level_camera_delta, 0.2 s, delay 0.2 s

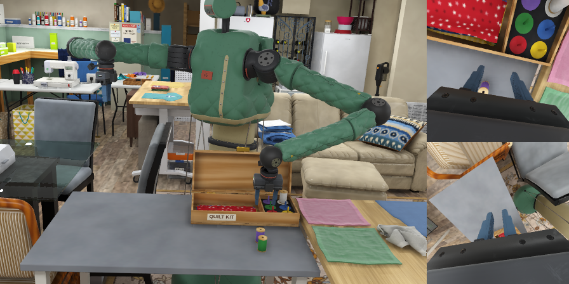R -455 363 1875, 0 100 0, 23 0 97, 20. L 242 705 1602, 0 98 21, 100 0 2, 58. Base. Camera 836, 1 28 96, 100 -5 0

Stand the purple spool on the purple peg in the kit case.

R500500500 L476522439500500500500 B500500500
